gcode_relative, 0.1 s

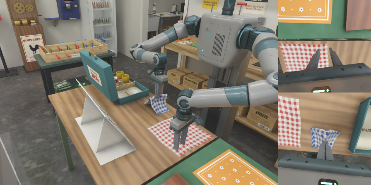R 440 -115 889, 0 0 -100, 0 -100 0, 2. L 594 274 857, -2 0 -100, 98 19 -2, 42. Base. Camera 1138 751 1526, -47 -74 -48, -85 53 2

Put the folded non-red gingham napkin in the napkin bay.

T1 G91 G1 X2.1 Y-3.6 Z19.2 A-0.5 B-0.2 C2.3 S2.2
